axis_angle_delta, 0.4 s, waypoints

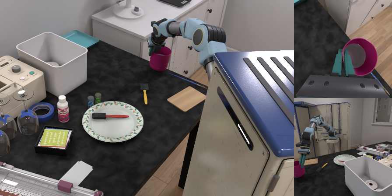R 245 -933 118, 1 -51 -86, -100 -3 0, 7. Camera 640 564 1032, -20 -76 -62, -98 19 8

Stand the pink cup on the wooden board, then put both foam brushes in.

position: -5.7 13.9 1.5; rotation: -0.01 0.45 -0.90 5.1; gripper: 0.0
